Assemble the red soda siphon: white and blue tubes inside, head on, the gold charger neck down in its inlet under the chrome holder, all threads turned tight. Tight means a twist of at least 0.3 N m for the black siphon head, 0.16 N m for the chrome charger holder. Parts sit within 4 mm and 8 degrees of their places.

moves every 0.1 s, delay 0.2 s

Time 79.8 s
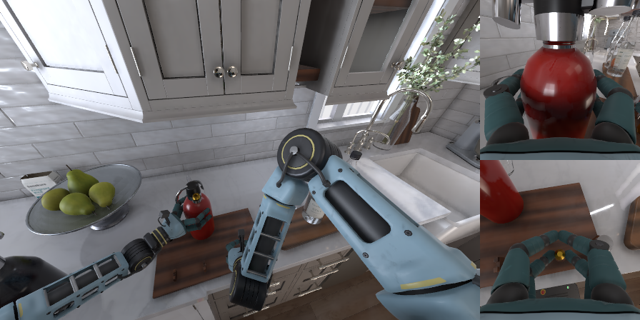C537 R500645316492571570599500510001t518490629i519506628m481515631r481485631e533544310 L460625344564500577577500436088t519550632i519445632m481442631r481553632e389591243

Li501547495m502541499r501460497
Rm500498499 Li501547495m502541499r501460497
R501495500r500503499 Li501546495m502541499r501460497
R501486500m500497499 Li501546495m502541499r502460497
R499470501m500497499 Li501547495m502541499r502460497
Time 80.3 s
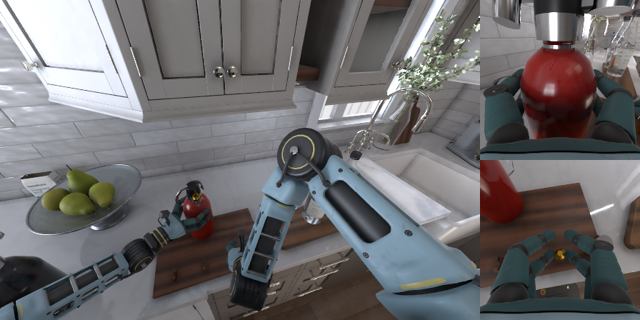C537 R500645316492571570599500510012t518486631i519514631m481516632r481484632e533544310 L460625344564500577577500436088t519550632i519445632m481442631r481553632e389591243

R495454503r500504499 Li501547495m502541499r502460497
R486440508500497500500 Li501547495m502541499r502460497
R474432514500494500500m500496499e526445484 Li501547495m502541499r502460497
R466426518500488500500m500496498e530444479 Li501547495m502541499r502460497
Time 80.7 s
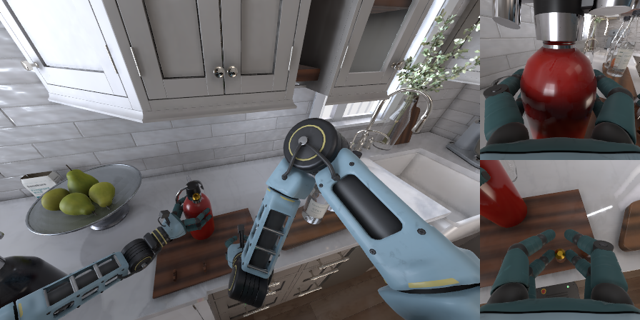C537 R499638317492571570599500510012t518486631i519514631m481516632r481485632e536538309 L460625344564500577577500436088t519550632i519445632m481442631r481553632e389591243

R462422518500482500500e536446475 Li501547495m502541499r502460497
R462420516500478500500m500496498r500504498e542452473 Li501547495m502541499r502460497
R462419515500475500500e543460473 Li501546495m502541499r502460497
R460421516501474501500m500495499e539470476 Li501546495m502541499r502460497
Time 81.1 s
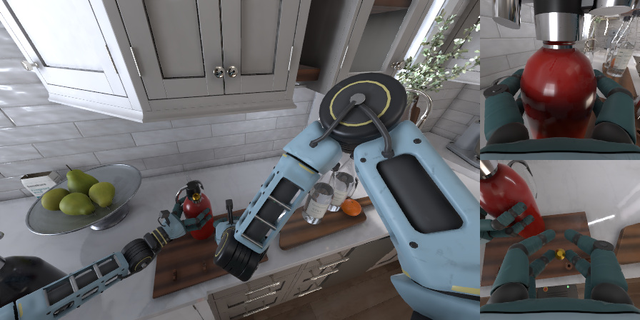C537 R490616322486571569598500520012t518486631i519514631m481515631r481485632e545520304 L460625344564500577577500436088t519550632i519445632m481442631r481553632e389591243

R456425519501474501500r500505498e529480482 Li501547495m502541499r502460497
R458436520501476501500e519489489 Li501547495m502541499r502460497
R464451518501481501500e510496496 Li501547495m502541499r502460497
R475467513501486501500e504499499 Li501547495m502541499r502460497
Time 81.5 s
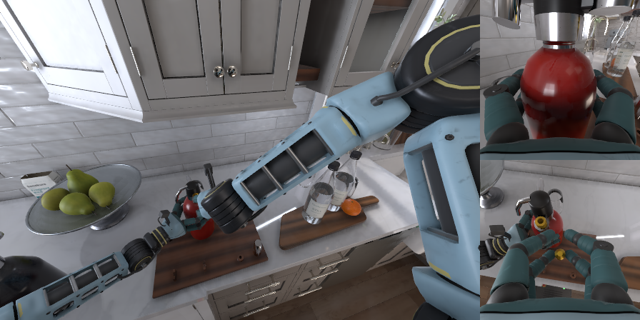C537 R477591327468571562589500546012t518486631i519514631m481515631r481485631e557509296 L460625344564500577577500436088t519550632i519445631m481442631r481553632e389591243

Rm500494498 Li501547495m502541499r502460497
R495492503 Li501547495m502541499r502460497
Rr500505499 Li501547495m502541499r502460497
Rr500506499 Li502547495m502541499r502460497
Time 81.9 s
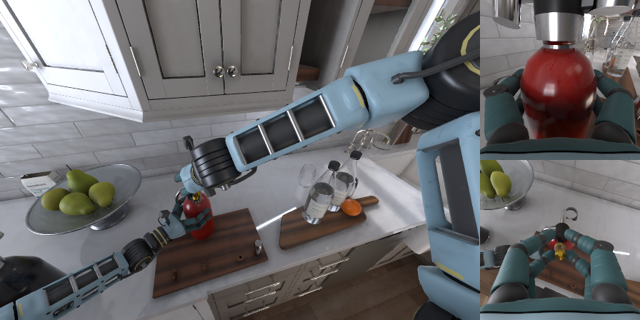C537 R467579332457571556580500561012t518486631i519514631m481515631r481485631e560507295 L460625344564500577577500436088t519550632i519445632m481442631r481553632e389591243

Rm500494498 Li502547495m502541499r502460497
Rr500506498 Li502547495m502541499r502460497
Li502547495m502541499r502460497
R500500501m500493498 Li502547495m502541499r502460497
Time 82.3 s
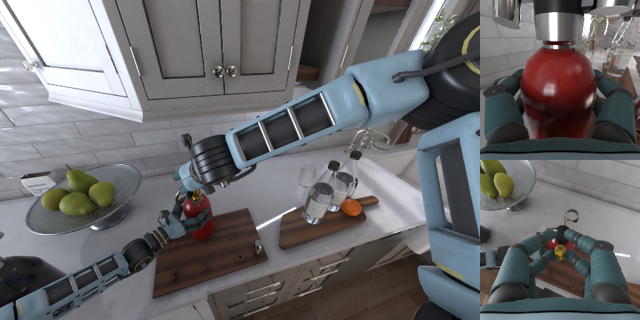C537 R466578332457571556579500561012t518486631i519514631m481515631r481485632e560508295 L460625344564500577577500436088t519550632i519445632m481442631r481553632e389591243

R498502503 Li502547495m502541499r502460497
R496504507499500500500 Li502547495m502541499r502460497
R494505509m500493497 Li502547495m502541499r502460497
R494506509r500507497 Li502547495m502541499r502460497
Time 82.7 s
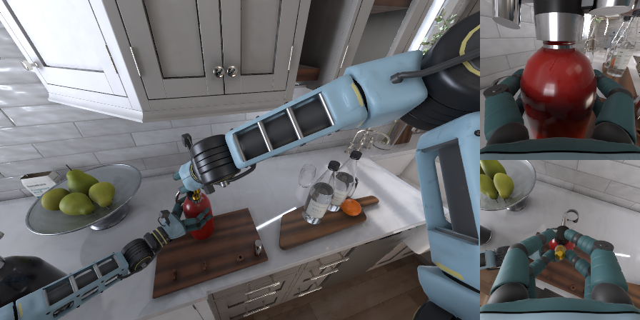C537 R466578333457571556579500561012t518486631i519514631m481515631r481485632e559508295 L460625344564500577577500436088t519550632i519445631m481442631r481553632e389591243

R496508506500500501500 Li502547495m502541499r502460497
R498510503 Li502547495m502541499r502460497
R500512501 Li502547495m502541499r502460497
R501511500 Li502547495m502541499r502460497
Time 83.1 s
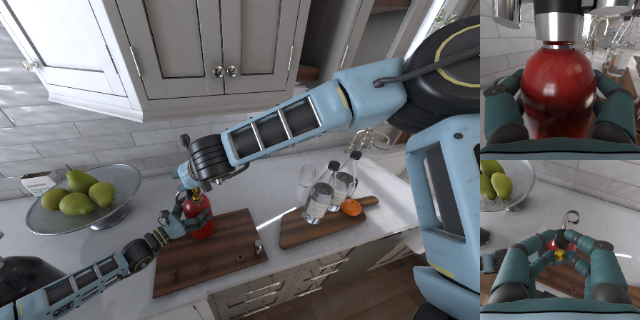C537 R464580335457571555579500561012t518486631i519514631m481515631r481485631e557510297 L460625344564500577577500436088t519550632i519445632m481442631r481553632e389591243

R501507499 Li502547495m502541499r502460497
Rm500492498 Li502547495m502541499r502460497
Rr500507498 Li502547495m502541499r502460497
Rr500508498 Li502547495m502541499r502460497
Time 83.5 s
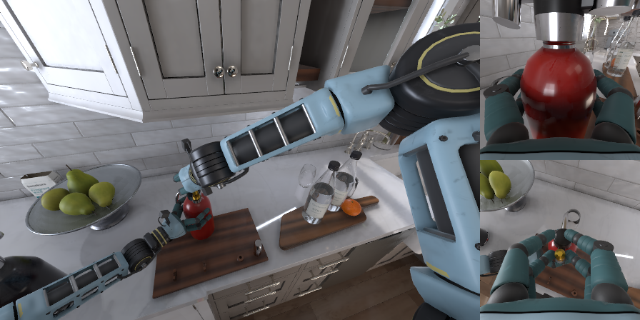C537 R463584336456571555579501561012t518486631i519514631m481515631r481485631e556511298 L460625344564500577577500436088t519550632i519445632m481442631r481553632e389591243

Li502547495m502541499r502460497
Rm500492497 Li502547495m502542499r502460497
Rt500488500i500512500m500505498r500495498 Li502547495m502542499r502460497
Rt500486500i500514500m500510498r500490498 Li502547495m502542499r502460497
Ri500512500m500512498r500488498 Li502547495m502542499r502460497
Rm500510500r500490500 Li502547495m502542499r502460497
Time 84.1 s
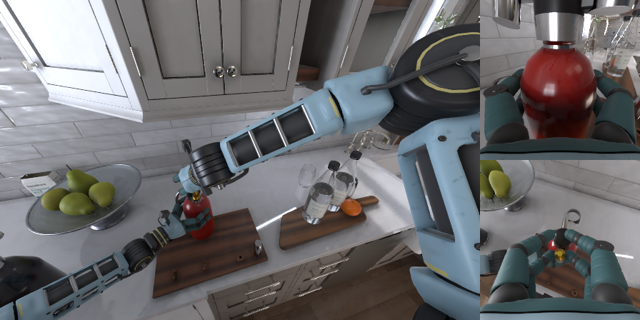C537 R463584336456571555579501561017t518483631i519516631m481515631r481484631e556511298 L460625344564500577577500436088t519550632i519445632m481442631r481553632e389591243

Rm500506501r500494501 Li502546495m502542499r502460497
Li502546495m502542499r502460497
Li502547495m502542499r502460497
Rm500501501 Li502547495m502542499r502460497
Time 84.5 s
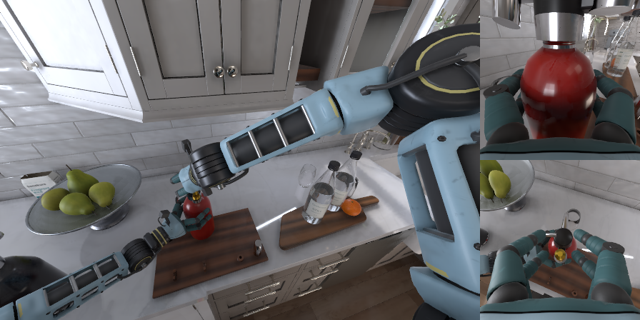C537 R463584336456571555579501561040t518472631i519528631m481527630r481473630e556511298 L460625344564500577577500436088t519550632i519445631m481442631r481553632e389591243

R503496497 Li502547495m502542499r502460497
R507490492 Li502546495m502542499r502460497
R513483485 Li502546495m502542499r502460497
R520476478499500499500 Li502546495m502542499r502460497
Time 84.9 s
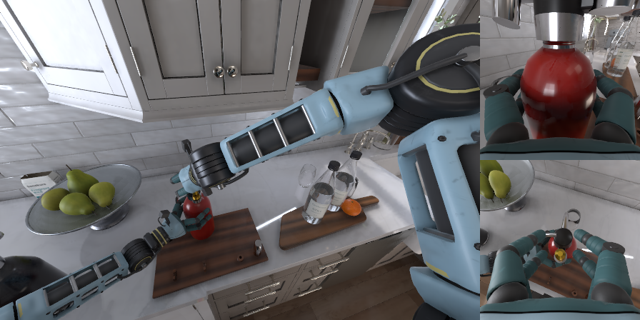C537 R463584336456571555579501561040t518472631i519528631m481529631r481472631e556511298 L460625344564500577577500436088t519550632i519445632m481442631r481553632e389591243

R527480476496500497500e526488485 Li502546495m502542499r502460497
R534492477493500494500 Li502547495m502542499r502460497
R541512482488500491500 Li502547495m502542499r502460497
R548532486483500487500 Li502547495m502542499r502460497
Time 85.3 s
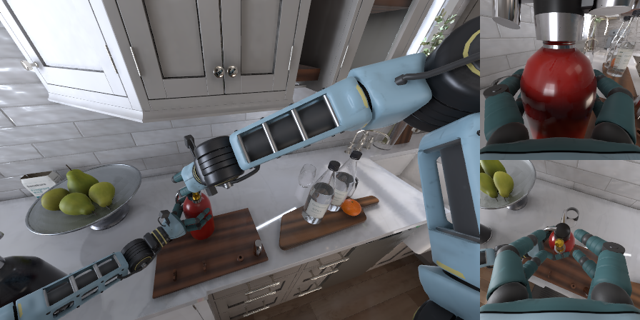C537 R468578330457572555579501561040t518472631i519528631m481529631r481472631e562508294 L460625344564500577577500436088t519550632i519445631m481442631r481553632e389591243

R553548490480500484500 Li502547495m502542499r502460497
R555557492478500482500 Li502547495m502542499r502460497
R554563493477500482500e519533521 Li502546495m502542499r502460497
R553565494477500482500e518543525 Li502547495m502542499r502460497
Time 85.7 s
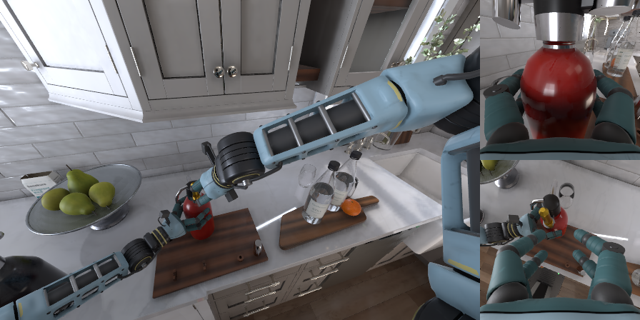C537 R482585326466583543579501561040t518472631i519528631m481529631r481472631e572510295 L460625344564500577577500436088t519550632i519445632m481442631r481553632e389591243

R551567495478500483500e516549526 Li502547495m502542499r502460497
R549568496479500483500e513555526 Li502547495m502542499r502460497
R544570497481500485500e508558524 Li502546495m502542499r502460497
R536572497484500487500e503555521 Li502546495m502542499r502460497
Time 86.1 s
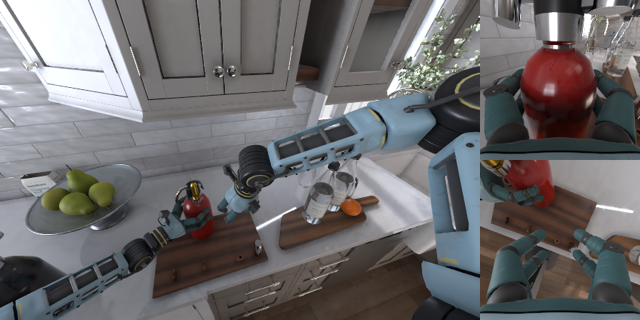C537 R499605324483596521579501561040t518472631i519528631m481529631r481472631e578522301 L460625344564500577577500436088t519550632i519445632m481442631r481553632e389591243

R526566497489501490500e497549517 Li502547495m502542499r502460497
R515553497494500494500e497540512 Li502547495m502542499r502460497
R507536498e499528507 Li502547495m502542499r502460497
Re498518504 Li502547495m502542499r502460497
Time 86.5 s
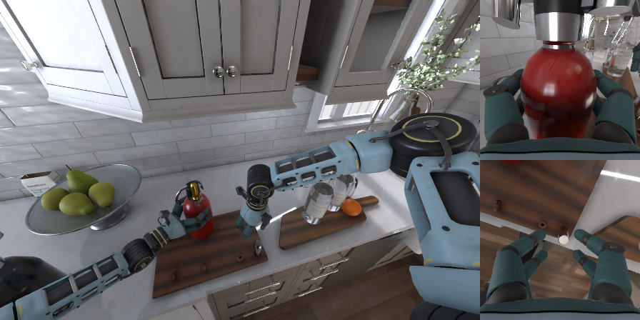C536 R513626324498600502580500560040t518472631i519528631m481529631r481472631e581537309 L462623345565500576576500435088t519550632i519445631m481442631r481553632e390589245

Li502546495m502542499r502460497
R501502499 Li502547495m502542499r502460497
Li502547495m502542499r502460497
Li502547495m502542499r502460497
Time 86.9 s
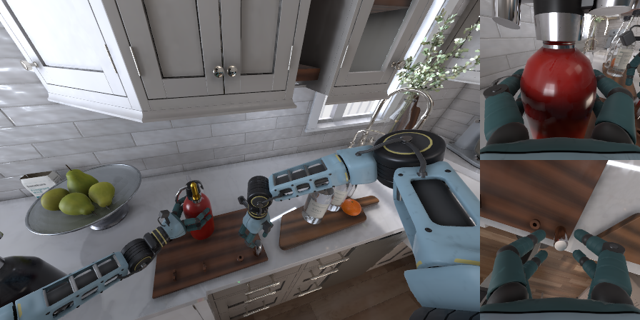C537 R513637323500600500579500561040t518472631i519528631m481529631r481472631e580546310 L460625343564500577577500436088t519550632i519445631m481442631r481553632e389591242

Li502547495m502542499r502460497
R500502499 Li502547495m502542499r502460497
R500507500 Li502547495m502542499r502460497
R500514500 Li502547495m502542499r502460497
R501520501 Li502547495m502542499r502460497
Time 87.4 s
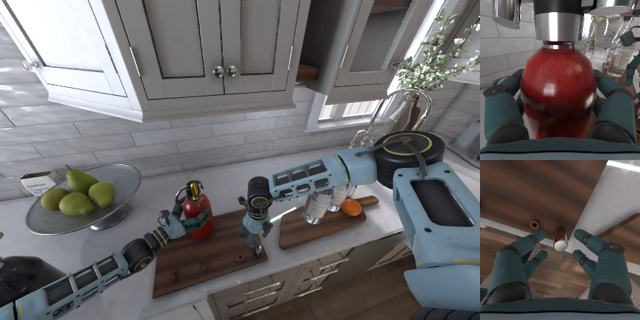C537 R513637323500600500579500561040t518472631i519528631m481529631r481472631e580546310 L460625344564500577577500436088t519550632i519445631m481442631r481553632e389591243

R501522500500501501500 Li502547495m502542499r502460497
R501521500 Li502547495m502542499r502460497
R501516499 Li502546495m502542499r502460497
R501510499500500500500 Li502546495m502542499r502460497
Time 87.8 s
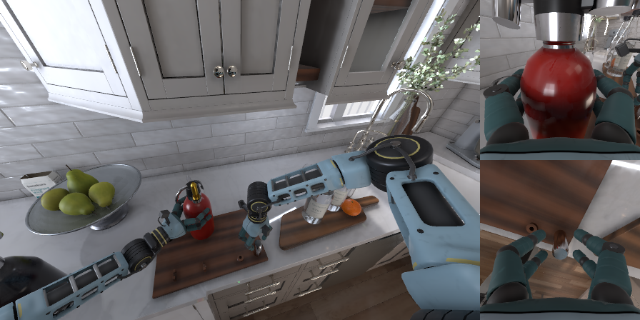C537 R513643323500600500579500561040t518472631i519528631m481529631r481472631e578549311 L460625344564500577577500436088t519550632i519445632m481442631r481553632e389591243

Li502547495m502542499r502460497
Li502547495m502542499r502460497
R500500499 Li502547495m502542499r502460497
Li502547495m502542499r502460497
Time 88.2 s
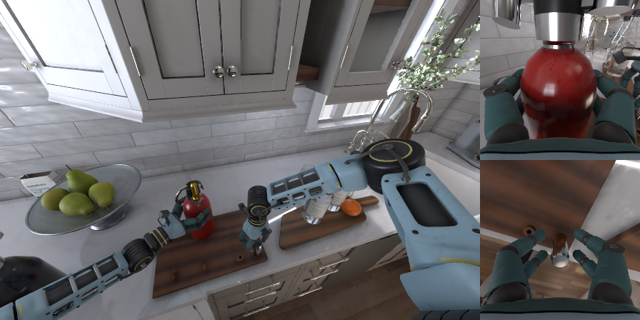C537 R513647323500600500580500561040t518472631i519528631m481529631r481472631e577551311 L460625343564500577577500436088t519550632i519445631m481442631r481553632e389591243

Li502547495m502542499r502460497
Rt500505500i500495500m500490500r500510500 Li502547495m502542499r502460497
Li502547495m502542499r502460497
Rt500505500i500495500m500495500r500504500 Li502546495m502542499r502460497
Rt500505500i500495500m500496500r500504500 Li502546495m502542499r502460497
Rt500505500i500495500m500499500r500499500 Li502547495m502542499r502460497
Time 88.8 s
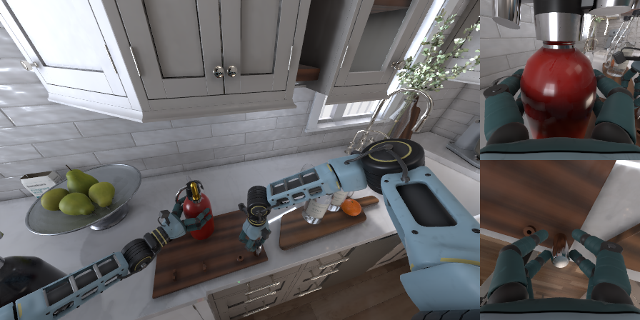C537 R513647323500600500580500561032t518476631i519524631m481522631r481479631e577551312 L460625344564500577577500436088t519550632i519445631m481442631r481553632e389591243

Rt500505498i500491497m500489496r500510497 Li502547495m502542499r502460497
Rt500511495i500481492m500477491r500522492 Li502547495m502542499r502460497
Rt500515493i500476488m500471486r500528487 Li502547495m502542499r502460497
Rt500510496i500484493m500474489r500525489 Li502547495m502542499r502460497
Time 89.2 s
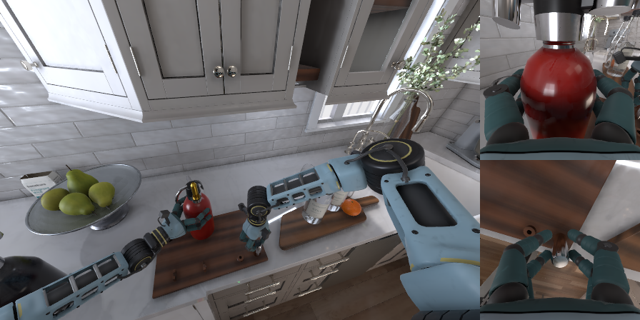C537 R513647323500600500580500561018t518482630i519517630m481520631r481479631e577551312 L460625344564500577577500436088t519550632i519445631m481442631r481553632e389591243

Rt500502500i500496499m500478491r500522491 Li502546495m502542499r502460497
Rt500490505i500515507m500499500r500502500 Li502546495m502542499r502460497
Rm500499501r500502501 Li502547495m502542499r502460497
Ri500513505 Li502547495m502542499r502460497
